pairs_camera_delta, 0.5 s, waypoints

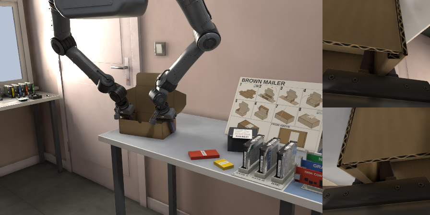R 49 108 1528, 31 76 58, -86 -3 50, 18. L -168 88 1636, 22 76 62, -89 -10 44, 14. Base. Camera 1307, -3 -97 -25

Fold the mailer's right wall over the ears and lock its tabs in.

R: position x=+5 y=+0 z=-5 rotation rx=+0.0 ry=+0.0 rz=+0.1 grip=-6 | L: position x=+4 y=+0 z=-5 grip=-3 | base forward=+0 left=+0 turn_left=+0.0
